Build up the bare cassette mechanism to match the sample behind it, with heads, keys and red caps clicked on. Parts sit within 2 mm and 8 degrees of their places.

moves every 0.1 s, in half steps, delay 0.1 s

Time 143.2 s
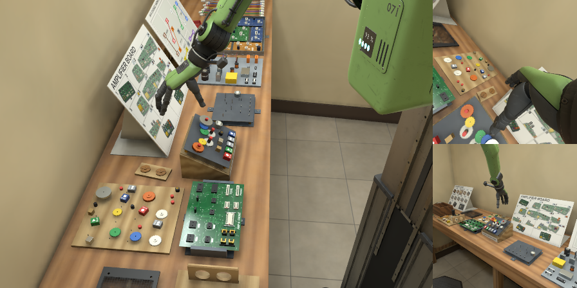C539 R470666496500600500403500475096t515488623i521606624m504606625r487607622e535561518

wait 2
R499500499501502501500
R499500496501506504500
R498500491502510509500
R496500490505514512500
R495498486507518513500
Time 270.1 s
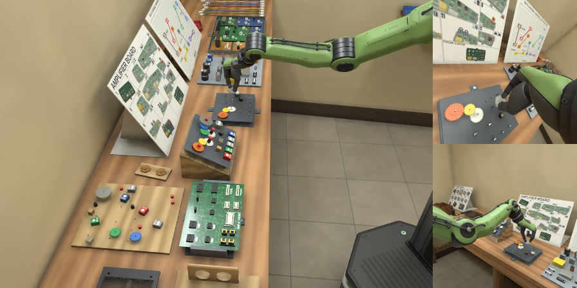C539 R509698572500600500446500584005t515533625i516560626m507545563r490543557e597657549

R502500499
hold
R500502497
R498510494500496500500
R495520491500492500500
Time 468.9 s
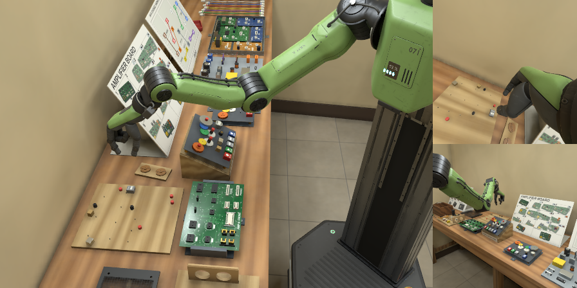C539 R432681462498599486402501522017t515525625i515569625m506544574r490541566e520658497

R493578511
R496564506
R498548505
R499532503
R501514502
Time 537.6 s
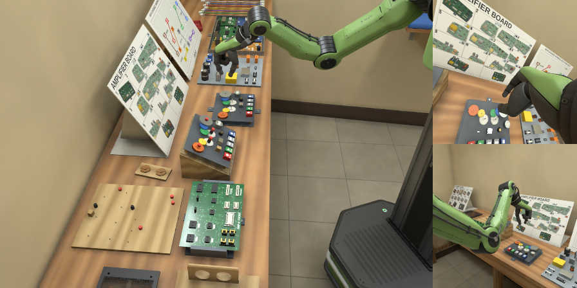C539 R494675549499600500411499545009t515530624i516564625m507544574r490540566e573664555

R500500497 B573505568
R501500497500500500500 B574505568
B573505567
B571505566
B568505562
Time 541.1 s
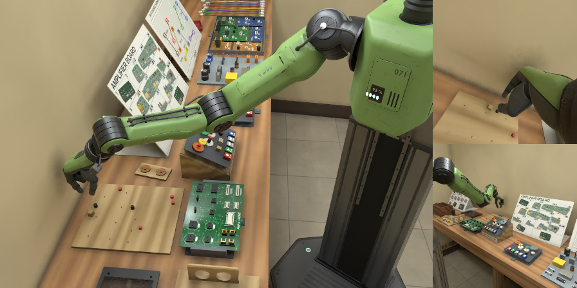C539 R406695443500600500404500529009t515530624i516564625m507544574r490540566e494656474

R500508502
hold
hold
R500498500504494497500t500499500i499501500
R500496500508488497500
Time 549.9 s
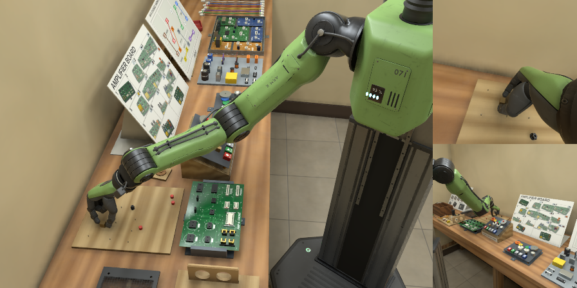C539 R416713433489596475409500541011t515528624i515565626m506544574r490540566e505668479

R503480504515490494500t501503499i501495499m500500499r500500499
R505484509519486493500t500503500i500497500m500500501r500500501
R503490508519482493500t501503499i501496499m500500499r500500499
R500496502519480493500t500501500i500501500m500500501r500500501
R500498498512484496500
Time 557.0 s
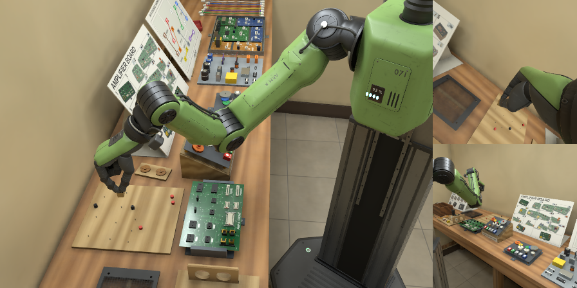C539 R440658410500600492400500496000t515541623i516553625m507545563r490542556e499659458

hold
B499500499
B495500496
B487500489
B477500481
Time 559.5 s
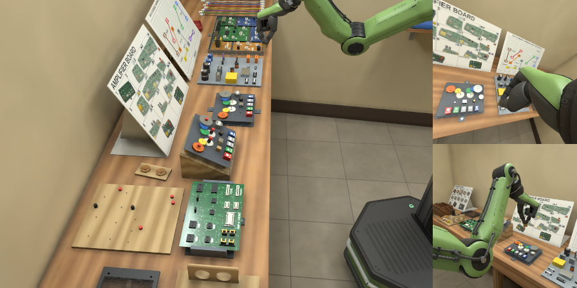C539 R538657581495600494421500562000t515541623i516553625m507545563r490542556e613659579

hold
hold
hold
hold
hold
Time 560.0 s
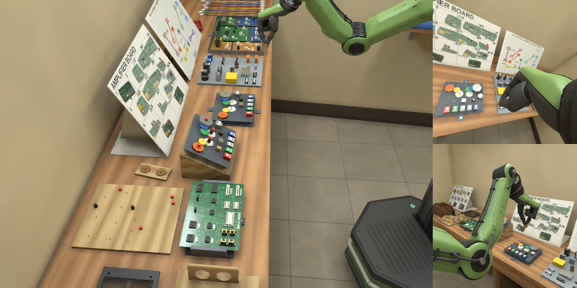C539 R538658581495600494421500562000t515541623i516553625m507545563r490542556e614659580

hold
hold
R489498488500494500500
R479496476500486500500
R462494458500478500500
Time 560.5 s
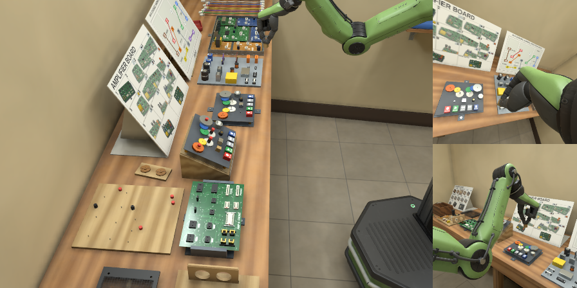C539 R537657579496600493419500558000t515541623i516553625m507545563r490542556e613658578

R450496448501474501500
R442510438499470501500
R441528434500470500500
R445550438500474500500
R453568448499480501500
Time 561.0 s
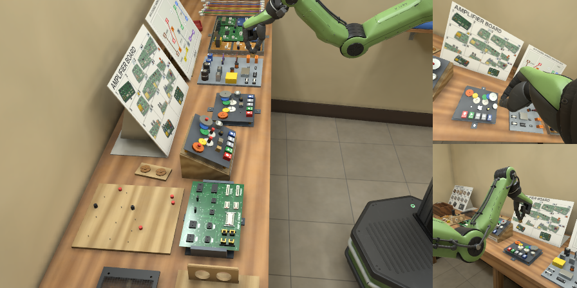C539 R524661566498600493408501539000t515541623i516553625m507545563r490542556e608655569

R462582458499484501500
R471590466499486501500
R477594474500490503500
R482592478499492501500
R486580485500494500500
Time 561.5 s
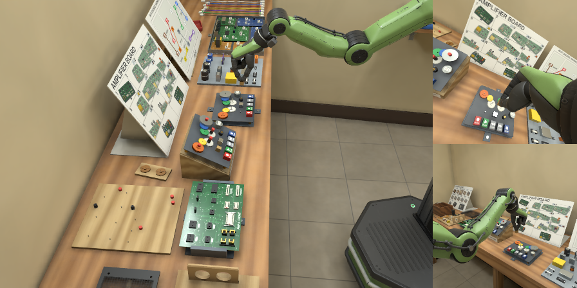C539 R515685557498600492404500526000t515541623i516553625m507545563r490542556e610659561

R491566489500496500500
R495550493
R498534496500498503500
R499516499
hold
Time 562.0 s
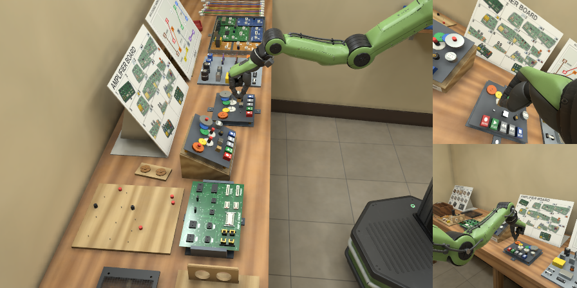C539 R514696555498600492403500524000t515541623i516553625m507545563r490542556e611660560

R500498500500500500500
hold
R501500501
R504508501
R509518502
R507530501
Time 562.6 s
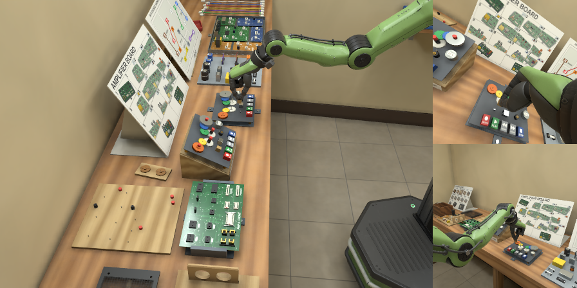C539 R515698555498600492403500524000t515541623i516553625m507545563r490542556e612661560

R504536501
R503534500
R501524501
R500512500
hold
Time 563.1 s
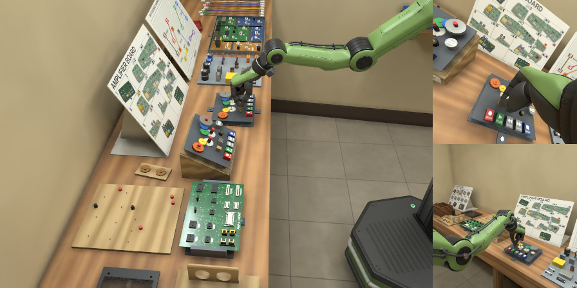C539 R515705555498600492403500523000t515541623i516553625m507545563r490542556e613663560

hold
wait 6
R500502500
R499504501
R500504500
R500504500
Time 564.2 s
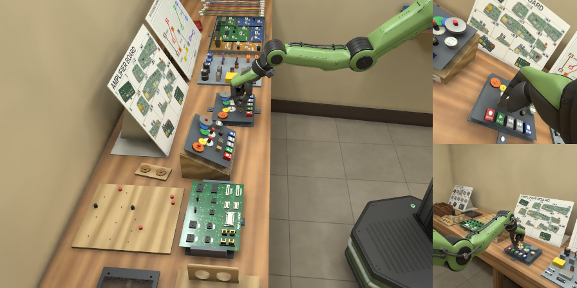C539 R515705555498600492403500523000t515541623i516553625m507545563r490542556e613663560

R500504500
R500506500
R500506500
hold
hold
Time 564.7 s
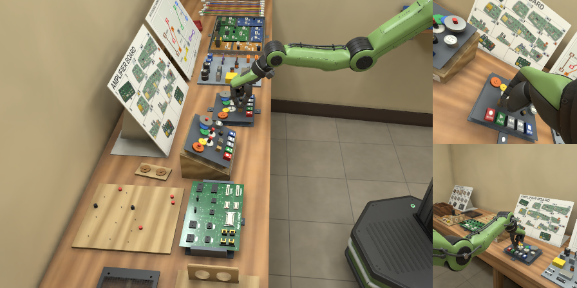C539 R515706555498600492403500523000t515541623i516553625m507545563r490542556e613663560

R501506499
R501510499
hold
hold
hold
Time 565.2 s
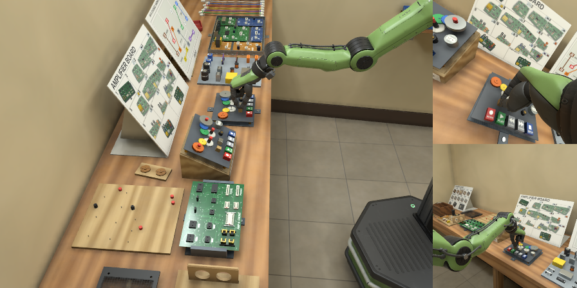C539 R515707555497600492403499523000t515541623i516553625m507545563r490542556e613663560

R501512499
R503516497
R504520498
R504524498
hold
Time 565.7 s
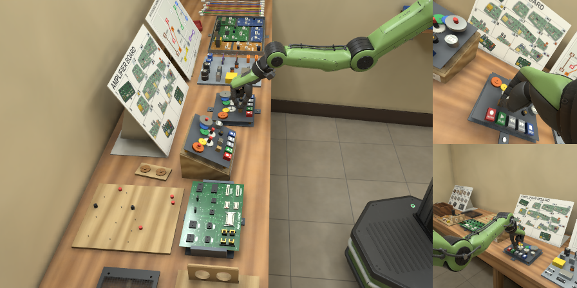C539 R515707555497600492403499523000t515541623i516553625m507545563r490542556e614663560

hold
hold
R506526500501498496500
R506530500
R506534500
R506536500
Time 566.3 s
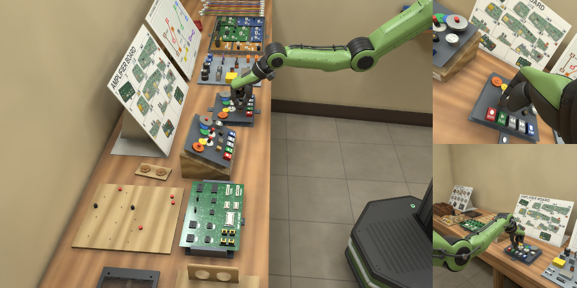C539 R515707555496600492403498522000t515541623i516553625m507545563r490542556e614663560

R506536500
hold
hold
R506524500
R504516501r500501500
R503508500500502497500t501505498i501496498m500500502r500500502
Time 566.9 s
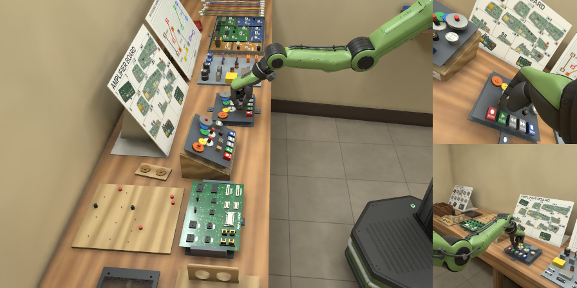C539 R515708555497600492403498523000t515541623i516554625m507545563r490542556e614663560

R503500500t501497500i500502500m500499503r500499505
R501498501t500492501i499507501m500499510r500496507
R500496500t500491501i499507501m500499505r500498507
R500494500i499507501r500499506
R500494500i499502500m500500502r500501503
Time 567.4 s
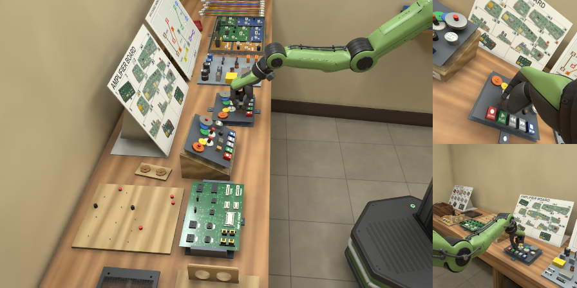C539 R515708555498600492403499523003t515534624i516560625m507544570r490539564e614663560

R500492500
R500484500
R500466500m499500502
R500454500500502500500
R500464500m500500502
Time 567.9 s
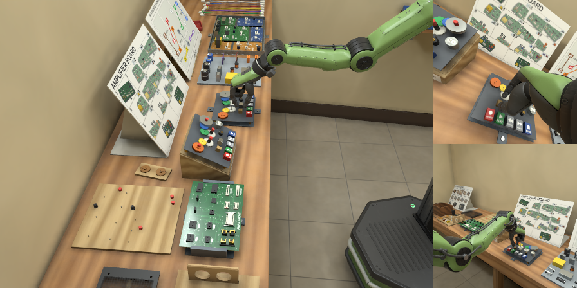C539 R515704555498600492403499523005t515533624i515561625m507544572r490540566e614663560

Rm500500501
hold
hold
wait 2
Rt500495502i500506502
Rt500482503i499521503
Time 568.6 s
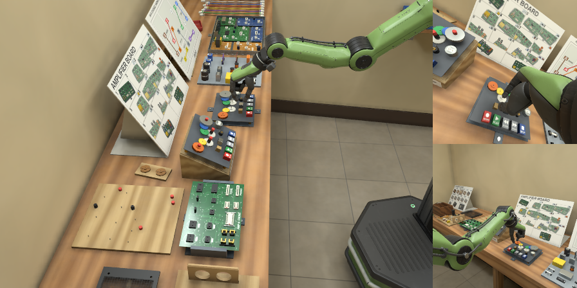C539 R515699555498600492403500524006t515532624i515562626m506544574r490540566e613662560

Rt500467501i499535500
Rt500462498i500536497
Rt500471496i501525495
hold
hold
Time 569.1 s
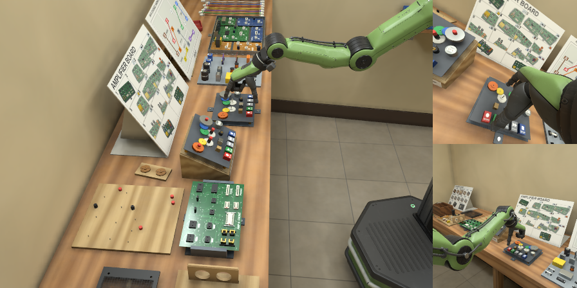C539 R515699555498600492403500524070t515489623i515605624m506544574r490540566e613662560

Ri500501500
hold
hold
hold
R500480500t500510502i500495502
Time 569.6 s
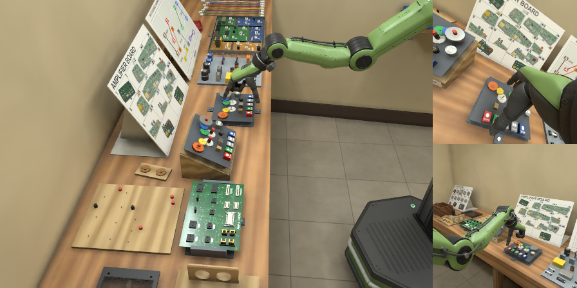C539 R515699555498600492403500524072t515488623i515606624m506544574r490540566e613662560

R500458503500502500500t500516501i499488502
R500432506500504500500t500515499i500489501
R501418508t500511494i500488497
R499404510501504499500t500509488i500490491
R498398514t501511484i501486482
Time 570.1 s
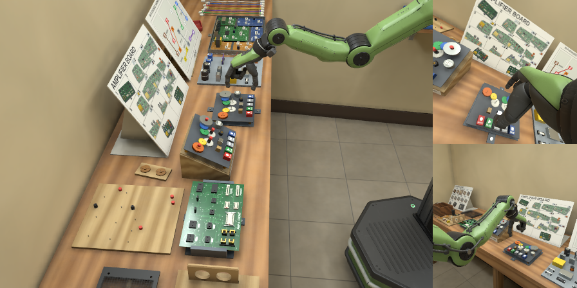C539 R515685557497600492403500526045t515506621i515590624m506544574r490540566e611660561

R498402520505500497500t501510487i501489485
R498414530508496497500t501513493i501490491
R498446541510498498500i501490498
R498480544510500498500t501511499i501488500
R499500531t501507500i501493500
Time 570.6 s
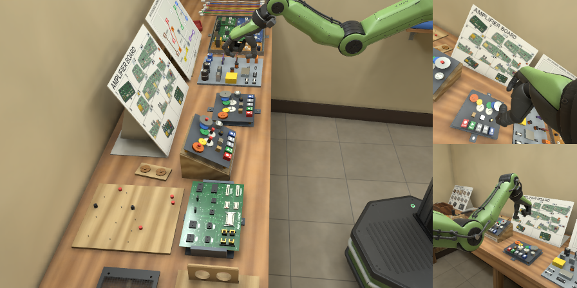C539 R515665565500600499403500526017t517525607i517569608m506544574r490540566e604650565

Rt501505500i501495500
Rt500503500i500497500
Rt499494499i500496499
Rt500498500i500499500
Rt500498500i500499500 B501500501
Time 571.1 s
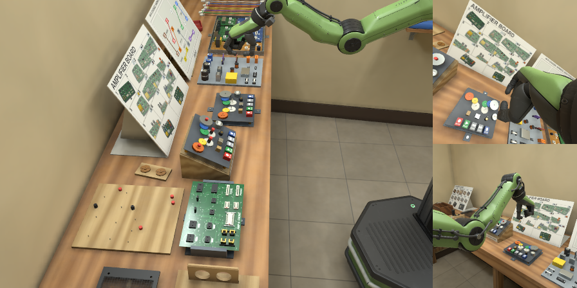C539 R515665567500600500403500526012t517526606i518563607m506544574r490540566e604650565

Rt501502500 B506500505
Rt500500499 B515500514
Rt500502499i500497499m500500499r500500499 B528501526
Rt500503500i500499500m500500501r500500501 B539501538
R493506493t500502500i500498499m501500500r500500499 B549502546
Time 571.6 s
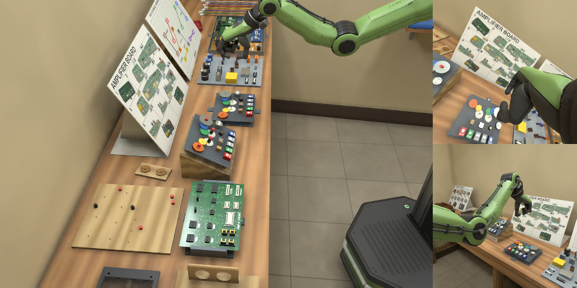C539 R503665554499600500402499520009t517529606i518562607m506543574r490540566e592650558

R496504496501498499500t500502501i500501501m500500501r500500501 B557503552
R500500497i500501500 B564504558
B568504560
B570504562
B570505562
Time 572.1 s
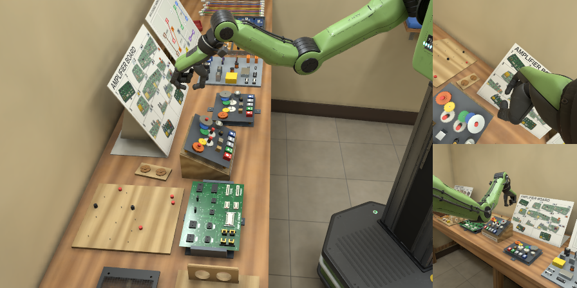C539 R471665512500600500400500502007t517531607i518563608m506543574r490540566e562650535

R501498497 B568505561
B564504555
R502498499 B558503548
B550503542
B540502535
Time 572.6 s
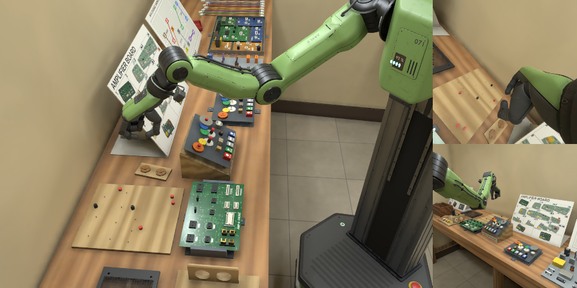C539 R444665457500600500402500481007t517531607i518563608m506543574r490540566e528649497

B529502524
R506496504 B518501513
R505496507
hold
hold
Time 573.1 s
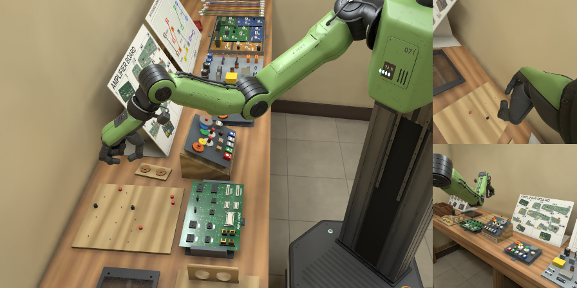C539 R438665439500600500403500476007t517531607i518563608m506543574r490540566e517650481

hold
hold
hold
hold
R501498502
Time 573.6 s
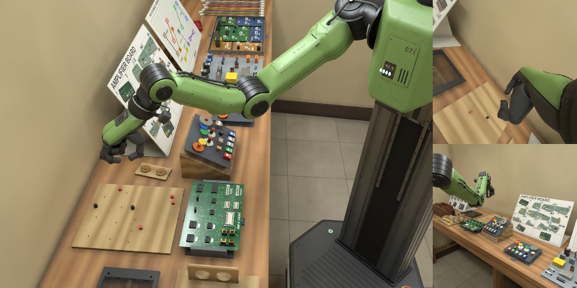C539 R438665439500600500403500475007t517531607i518563608m506543574r490540566e517650481

hold
hold
R493498515500506500500
R485502531500510500500
R483528536500512500500
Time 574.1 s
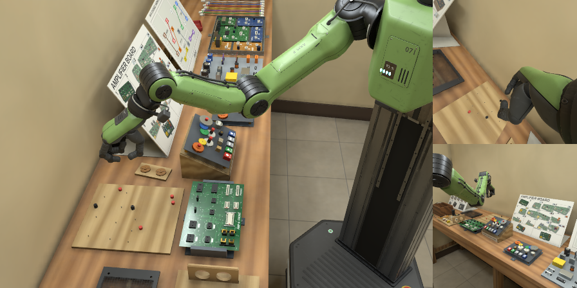C539 R437665442500600500402500479007t517531607i518563608m506543574r490540566e516649482

R485562531500510500500
R489590523500508500500
R491600516
R496602512
R497598510
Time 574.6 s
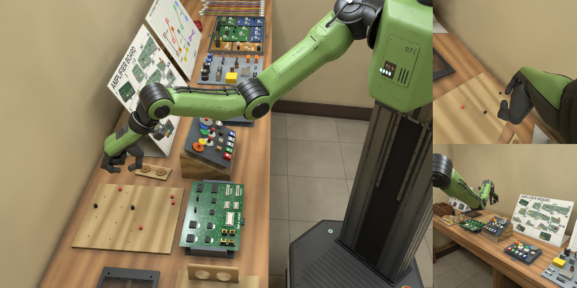C539 R434684447500600500401500484007t517531607i518563608m506543574r490540566e519655487

R498586505
R499570503
R499550503500498500500
R501534502
R500518500
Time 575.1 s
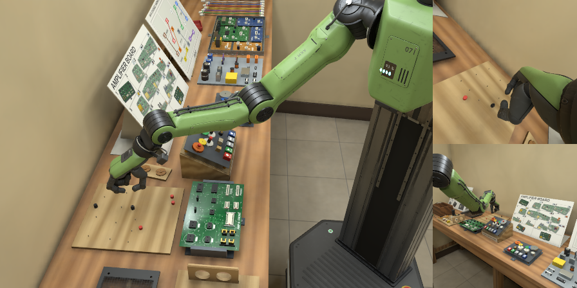C539 R433702448500600500401500483007t517531607i518563608m506543574r490540566e522659488

hold
R500500500
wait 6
R498512505
R496524508
R496538508
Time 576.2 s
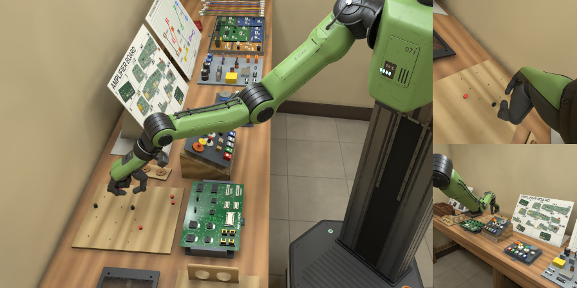C539 R433705449500600500401500483007t517531607i518563608m506543574r490540566e522660489

R497544503
R500540500500498500500
R500528500
R500514500
hold
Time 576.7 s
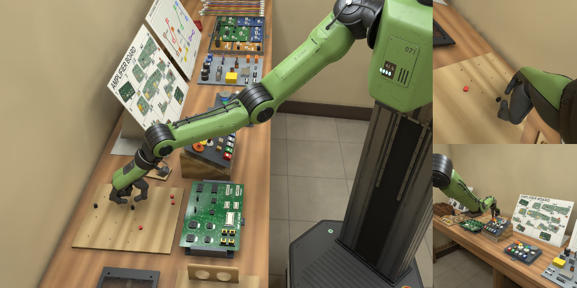C539 R433714450500600500402500483007t517531607i518563608m506543574r490540566e522659488

hold
R502500499
hold
hold
R500506494500498500500
R500514489500496500500
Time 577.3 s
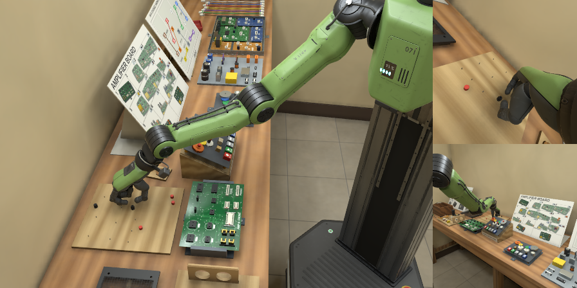C539 R433715450500600500402500482007t517531607i518563608m506543574r490540566e522660488

R500516489500496500500
R498514494
R499508498
R500506500
hold
